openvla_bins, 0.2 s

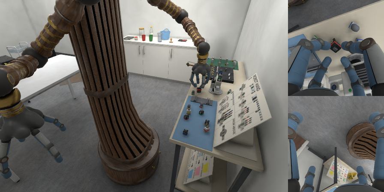R -401 197 568, 3 83 56, 43 -52 74, 195, tips 0 -110 179, 109 0 179, 0 109 179, -109 0 179. L 436 -94 1171, 12 81 57, -5 -57 82, 44, tips 0 32 179, 31 0 179, 0 -32 179, -32 0 179. Base. Camera 1448, -3 -83 -56

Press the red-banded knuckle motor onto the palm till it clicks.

128 128 128 128 128 128 255 128 128 128 128 128 128 128 128 128 128 128 128 129 137 133 127 130 128 44 128 125 128 124 128 128 128 132 128 132 128 128 128 128 128
